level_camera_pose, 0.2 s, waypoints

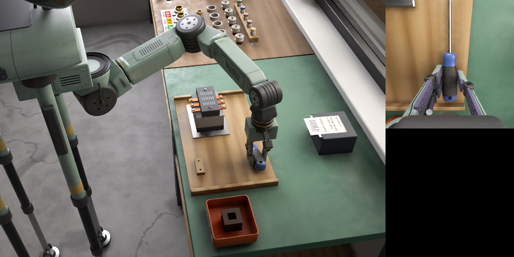R 184 983 904, 0 100 1, 99 0 14, 31. Base. Camera 1012, -1 69 72, 100 1 0
R546746476500600501599500514031 B500500500

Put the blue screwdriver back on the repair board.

R546746476500600501599500514022
